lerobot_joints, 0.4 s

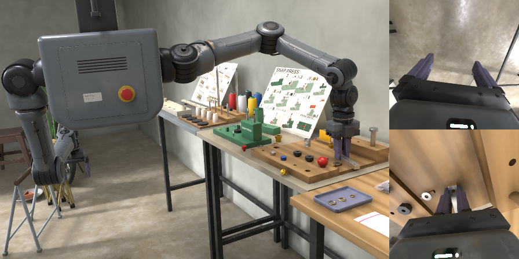R joints 127 69 84 85 62 15 -64, -86 -747 826, 0 0 -100, -6 -100 0, 17. L joints 7 0 -4 95 3 -102 2, 469 220 673, 0 0 -100, 0 100 0, 94. Torso joints 329. Base. Camera -1126 -71 1268, 95 -16 -26, -19 -98 -7
{"right_j1.pos": 126.7, "right_j2.pos": 68.7, "right_j3.pos": 84.5, "right_j4.pos": 84.6, "right_j5.pos": 61.8, "right_j6.pos": 15.0, "right_j7.pos": -64.4, "right_grip.pos": 18, "left_j1.pos": 6.6, "left_j2.pos": 0.0, "left_j3.pos": -4.3, "left_j4.pos": 95.1, "left_j5.pos": 2.7, "left_j6.pos": -101.6, "left_j7.pos": 1.7, "left_grip.pos": 100, "t1.pos": 329.4, "forward.pos": 0.0, "left.pos": 0.0, "turn_left.pos": 0.0}

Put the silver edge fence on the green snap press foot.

{"right_j1.pos": 126.7, "right_j2.pos": 65.1, "right_j3.pos": 82.8, "right_j4.pos": 87.1, "right_j5.pos": 63.9, "right_j6.pos": 16.7, "right_j7.pos": -61.1, "right_grip.pos": 0, "left_j1.pos": 6.7, "left_j2.pos": 0.0, "left_j3.pos": -4.3, "left_j4.pos": 95.0, "left_j5.pos": 2.7, "left_j6.pos": -101.6, "left_j7.pos": 1.7, "left_grip.pos": 100, "t1.pos": 329.4, "forward.pos": -0.1, "left.pos": 0.0, "turn_left.pos": 0.0}
